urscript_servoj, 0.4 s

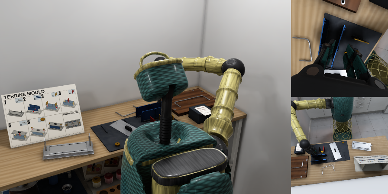R joints 126 45 47 86 117 78 113, 828 -370 152, 0 0 -100, -100 -9 0, 35. Torso joints 591. Base. Camera -885 509 1073, 82 -38 -43, -41 -91 1
servoj([2.2066, 0.7798, 0.8224, 1.5011, 2.0333, 1.3562, 1.9802])
rq_move(175)
set_torso([0.591])
set_base([0.000, 0.000, 0.0000])

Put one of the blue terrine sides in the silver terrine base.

servoj([2.1983, 0.7802, 0.8193, 1.5018, 2.0293, 1.3461, 1.9797])
set_base([0.000, 0.000, 0.0001])
